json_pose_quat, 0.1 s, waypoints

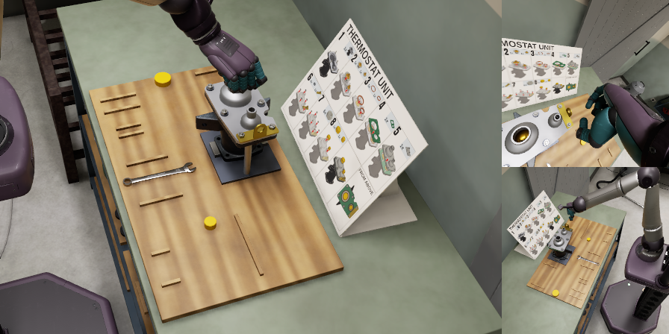R 576 -41 1126, 14 9 -99, 63 -77 2, 10, tips 17 29 107, 17 65 108, 6 43 74, -10 40 66, -22 39 60. Base. Camera 175 -1045 2104, 26 61 -75, 94 -35 5
{"arm": {"position": [0.576, -0.041, 1.126], "rotation": [0.021, -0.938, -0.335, -0.082], "gripper": 0.010, "thumb": [0.017, 0.029, 0.107], "index": [0.017, 0.065, 0.108], "middle": [0.006, 0.043, 0.074], "ring": [-0.010, 0.040, 0.066], "little": [-0.022, 0.039, 0.060]}, "base": [0.000, 0.000, 0.000]}

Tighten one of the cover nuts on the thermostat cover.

{"arm": {"position": [0.569, 0.009, 1.097], "rotation": [0.011, -0.873, -0.479, -0.089], "index": [0.017, 0.065, 0.107], "little": [-0.021, 0.040, 0.058]}}
